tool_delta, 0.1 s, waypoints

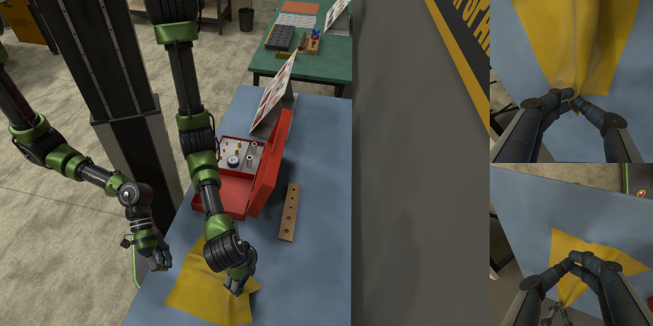R -244 845 353, 31 91 -29, 0 30 95, 0, tips 0 -4 145, 12 5 146, -12 4 147. L -19 845 292, -8 97 -21, 67 21 71, 0, tips 0 7 145, 12 -5 146, -12 -6 147. Base. Camera 947, 0 74 68, 100 0 0

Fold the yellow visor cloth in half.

R492463463519484494500t500502499i500498500m500498499 L485474458508498500501t500485493i500510495m500513494 B500500500
